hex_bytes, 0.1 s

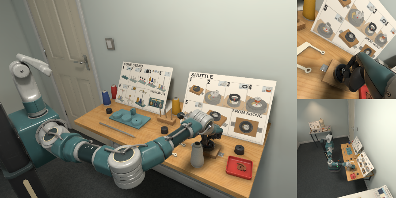R 211 618 708, 0 100 6, 67 -4 74, 0, tips 17 37 106, 19 53 108, 7 45 62, -10 42 56, -22 42 51. Base. Camera 664, -5 46 89, 99 10 0

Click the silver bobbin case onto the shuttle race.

80A7FE8227AF7CF800FFF800800800800800800800800800800800800800800800800800800
